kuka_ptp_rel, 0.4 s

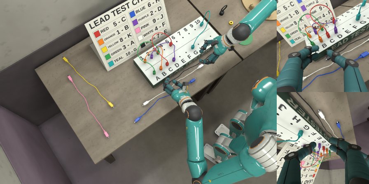R joints 83 58 -67 125 62 -67 -44, 458 -49 140, 36 34 -87, -68 73 0, 35, tips 0 -27 146, 12 26 147, -12 26 147. L joints 22 39 -16 130 27 -59 83, 499 150 111, 75 -41 -51, -63 -69 -36, 21, tips 0 19 145, 12 -18 146, -12 -18 147. Torso joints 456. Base. Camera 320 608 1351, 21 -24 -95, -77 -64 0

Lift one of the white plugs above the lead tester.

R: PTP_REL {A1 0.08, A2 0.04, A3 0.06, A4 0.06, A5 0.04, A6 -0.06, A7 0.02}
R: GRIP(35.2)
L: PTP_REL {A1 8.90, A2 12.49, A3 -1.03, A4 -5.01, A5 19.80, A6 -5.43, A7 -9.90}
L: GRIP(20.2)
